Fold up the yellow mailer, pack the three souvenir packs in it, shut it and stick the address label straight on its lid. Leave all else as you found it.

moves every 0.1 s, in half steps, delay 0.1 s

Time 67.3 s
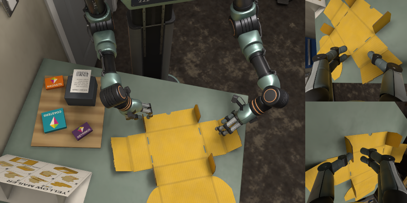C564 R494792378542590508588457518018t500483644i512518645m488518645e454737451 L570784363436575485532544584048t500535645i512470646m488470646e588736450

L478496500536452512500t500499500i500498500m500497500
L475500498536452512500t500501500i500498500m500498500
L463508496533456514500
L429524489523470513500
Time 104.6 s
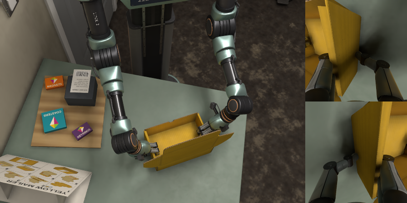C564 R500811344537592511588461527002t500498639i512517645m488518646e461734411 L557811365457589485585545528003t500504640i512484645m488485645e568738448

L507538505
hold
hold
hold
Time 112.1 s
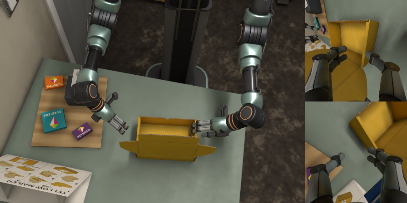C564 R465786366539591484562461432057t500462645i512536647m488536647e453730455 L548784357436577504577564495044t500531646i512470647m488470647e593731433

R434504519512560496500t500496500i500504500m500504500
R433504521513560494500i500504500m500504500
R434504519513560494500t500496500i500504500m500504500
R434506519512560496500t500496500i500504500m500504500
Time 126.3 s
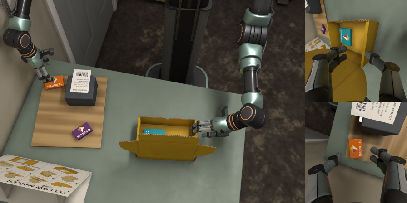C564 R393787427519598504522500402069t500456646i512542646m488542647e408687487 L548784356436577504577564495044t500531646i512470647m488470647e593731433

R501554503
R502558501
R502558501
R500554500
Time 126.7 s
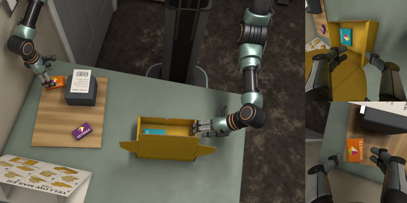C564 R392799427520598504522500402069t500456646i512542646m488542647e417703485 L548784357436577504577564495044t500531646i512470647m488470647e593731433

R502548501
R502542501
R502528501
hold
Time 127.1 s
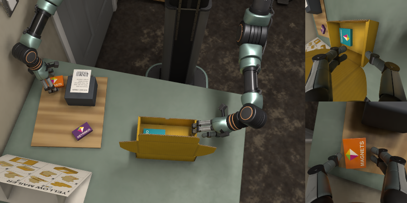C564 R393809426519598504522500402069t500456646i512542646m488542647e422711480 L548784356436577504577564495044t500531646i512470647m488470647e593731433

R501500503
hold
Rt500508500i500491500m500491500
Rt500512500i500488500m500488500
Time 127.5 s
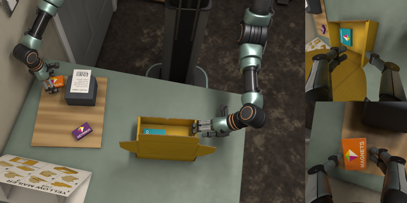C564 R392809426519598504522499402067t500458646i512541646m488542646e422711480 L548784357436577504577564495044t500531646i512470647m488470647e593731433

Rt500512500i500488500m500488500
Rt500503499i500498500m500498500
Rt500513497i500490498m500491499
Rt500525492i500480495m500482496
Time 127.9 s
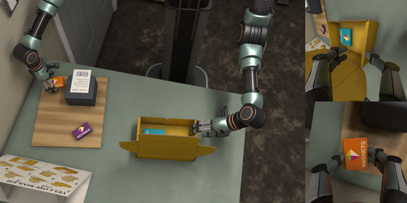C564 R392809426519598504522499402052t500466645i512534647m488535646e422711480 L548784356436577504577564495044t500531646i512470647m488470647e593731433

Rt500533487i500473492m500475493
Rt500531488
Rt500532488i500471492m500473493
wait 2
R503470499
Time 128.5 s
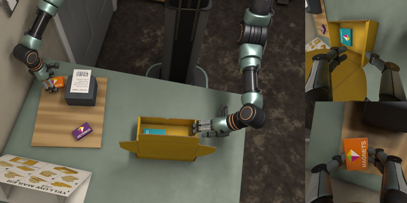C564 R392809426519598504522499402048t500468645i512534646m488534646e422711480 L548784356436577504577564495044t500531646i512470647m488470647e593731433

R506440490
R517422457500504500500
R530420426500506500500
R538422412500508500500
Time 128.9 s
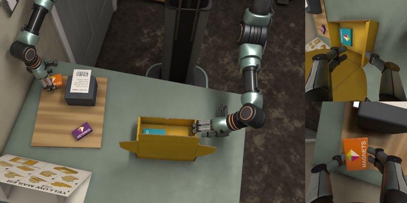C564 R395797420519598504520500402048t500468645i512533646m488534646e417705481 L548784357436577504577564495044t500531646i512470647m488470647e593731433

R543424410500508500500
R556432410500508500500
R567444415500508500500
R581456423500508500500
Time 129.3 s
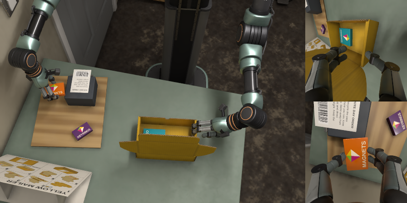C564 R405782400519598503514500401048t500468645i512533646m488534646e420709471 L548784356436577504577564495044t500531646i512470647m488470647e593731433

R594466428500508500500
R602478434500508500500
R605484437498508499500
R608488442498508499500
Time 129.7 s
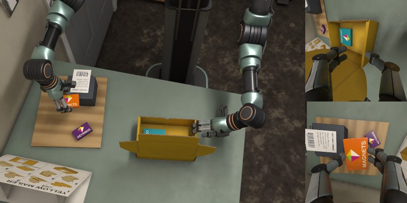C564 R425776384519598502508500400048t500468645i512533646m488534646e433719460 L548784356436577504577564495044t500531646i512470647m488470647e593731433

R611492445500508500500
R608500451500506500500
R603506460500506500500
R599512469
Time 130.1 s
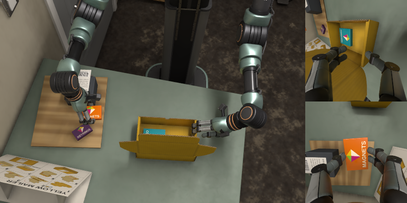C564 R449776372519598501503500400048t500468645i512533646m488534646e451728450 L548784356436577504577564495044t500531646i512470647m488470647e593731433

R594516475498504499500
R592520481498504499500
R594522482500504500500
R593524484500504500500
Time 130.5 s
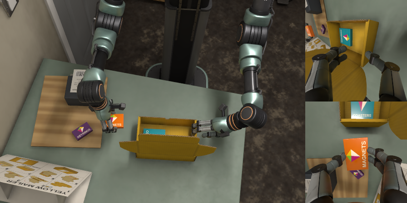C564 R469780367519598500500500400048t500468645i512533646m488534646e468732445 L548784356436577504577564495044t500531646i512470647m488470647e593731433

R593524484500504500500
R591524483500504500500
R591524483498504499500
R593524484497504501500
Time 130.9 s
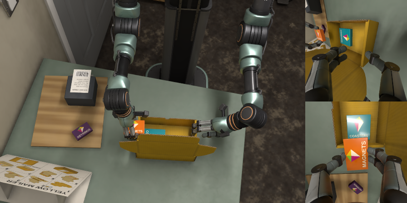C564 R490786362519598500496500400048t500468645i512533646m488534646e485732442 L548784356436577504577564495044t500531646i512470647m488470647e593731433

R584520484499504502500
R555512492
hold
R499498502
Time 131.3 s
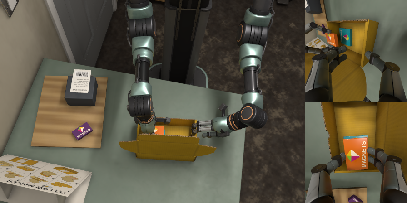C564 R504790360518598499494500400048t500468645i512533646m488534646e494730440 L548784356436577504576564495044t500531646i512470647m488470647e593731433

hold
R499502502
R501526503
R501550503
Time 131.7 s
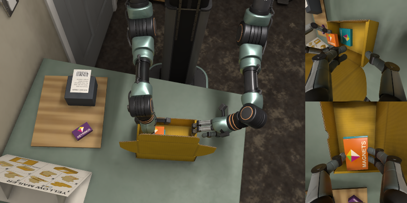C564 R504791360519598499494500400048t500468645i512533646m488534646e493730440 L548784357436577504577564495044t500531646i512470647m488470647e593731433

R501560503
R499554502
R499540502498500499500t500531489i500470491
R499526502t500524493i500477494m500479495
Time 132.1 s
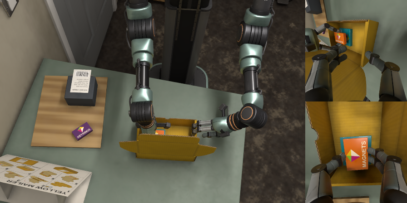C564 R504803360519598499494500400048t500468645i512533646m488534646e492729438 L548784356436577504577564495044t500531646i512470647m488470647e593731433

Rt500508498i500492499m500493499
Rt500499500i500501500m500501500
R500498504t500498500i500502500m500502500
Rt500498500i500504500m500504500
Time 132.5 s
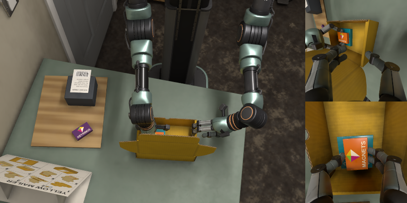C564 R504806360519598499494500400052t500466645i512534647m488535646e492729438 L548784356436577504577564495044t500531646i512470647m488470647e593731433

R499498502t500497500i500504500m500504500
Rt500494500i500504500m500505500
Rt500495500m500502500
hold
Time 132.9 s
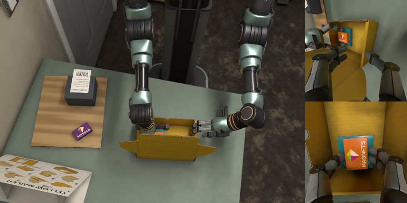C564 R504806360519598499494500400060t500461645i512539647m488539646e492729438 L548784356436577504577564495044t500531646i512470647m488470647e593731433

hold
hold
hold
R501460503
R497426503i500501500m500501500
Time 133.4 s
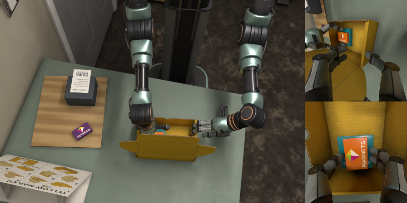C564 R504803360519598499494500400063t500459645i512539646m488540646e492730439 L548784356436577504577564495044t500531646i512470647m488470647e593731433

R481420505500506500500
R458428509500516500500t500497500i500503500m500502500
R421450513502528501500i500502500
R393472515503536499500t500496500i500504500m500504500
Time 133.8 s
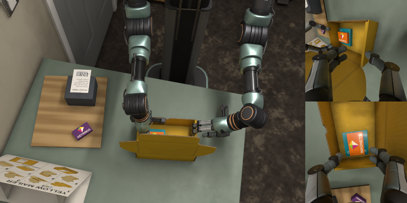C564 R494788361518598496482499402066t500458645i512541646m488541646e487732443 L548784357436577504576564495044t500531646i512470647m488470647e593731433

R381486517501538498500
R378492518500540500500t500497500i500504500m500504500
R378496518500540500500
R382502519500540500500t500496500i500503500m500503500
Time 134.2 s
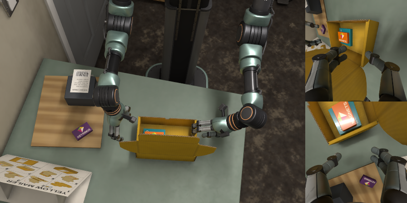C564 R468787364517598492454500411073t500455645i512545647m488545646e467733449 L548784356436577504577564495044t500531646i512470647m488470647e593731433

R383508517498540499500i500503500m500503500
R389514518500538500500t500497500i500503500m500503500
R392518517500536500500t500497500i500503500m500504500
R402522514499532502500t500497500i500503500
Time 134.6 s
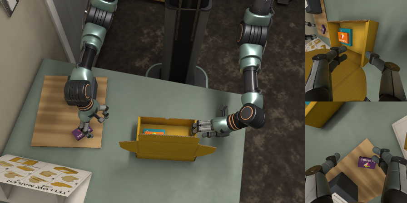C564 R443790367514598487431501428080t500451645i512548647m488548646e450728453 L548784357436577504577564495044t500531646i512470647m488470647e593731433

R419532513499526502500t500496500i500504500m500504500
R446536511500518500500i500503500
R474522507499510502500
R493506501499504502500
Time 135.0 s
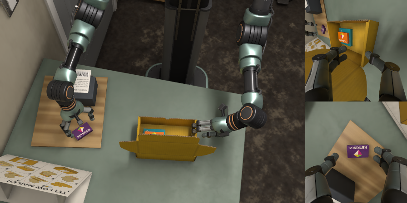C564 R430797369512598485421500439086t500448645i512551647m488551646e444726453 L548784356436577504577564495044t500531646i512470647m488470647e593731433

hold
hold
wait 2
R503496503
hold
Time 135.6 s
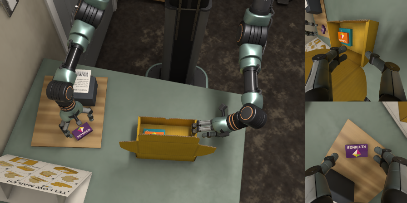C564 R430797369512598485421500439087t500447645i512551647m488551646e444726454 L548784356436577504577564495044t500531646i512470647m488470647e593731433

hold
R504498502
hold
hold
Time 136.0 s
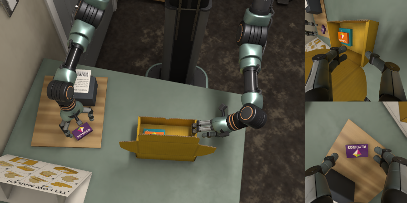C564 R430797369511598485421500439087t500447645i512551647m488551646e445726454 L548784357436577504577564495044t500531646i512470647m488470647e593731433

R497518501
R495536502
R497538501
R499534502
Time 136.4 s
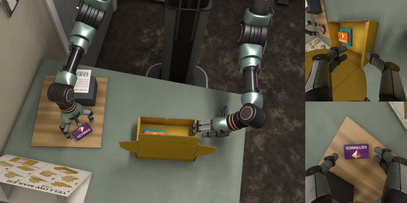C564 R429803369512598485421500439087t500447645i512551647m488552646e446726451 L548784356436577504577564495044t500531646i512470647m488470647e593731433

R499530502
R501528503
R504516502
hold
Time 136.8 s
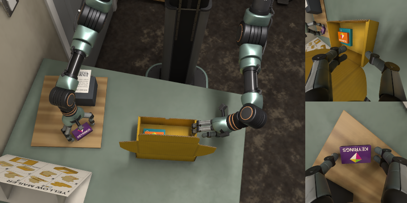C564 R429809369512598485421500439087t500447645i512551647m488551646e448726449 L548784356436577504577564495044t500531646i512470647m488470647e593731433

hold
Rt500507500i500496500m500495500
Rt500514500i500488500m500487500
Ri500488500
Ri500490500m500494500
